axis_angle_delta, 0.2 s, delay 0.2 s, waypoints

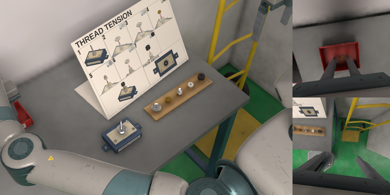R 439 -380 240, 0 0 -100, 0 -100 0, 128. L 759 468 19, 0 0 -100, 7 -100 0, 41. Base. Camera -94 526 1097, 49 -37 -79, -59 -81 1

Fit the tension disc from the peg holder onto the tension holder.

right position: 0.0 -0.1 0.0
left position: 0.0 -0.1 2.8; rotation: -0.53 -0.81 -0.24 0.4
base: 0.0 0.0 0.0
